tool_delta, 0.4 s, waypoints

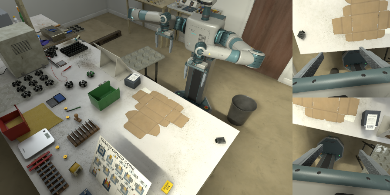R 140 835 1420, 0 100 0, -77 0 64, 128. L 336 880 1052, 0 100 0, -77 0 63, 128. Base. Camera 2015, 0 71 71, 100 1 0

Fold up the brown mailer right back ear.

R499500500500500500500 L499500499500500500500 B564528492
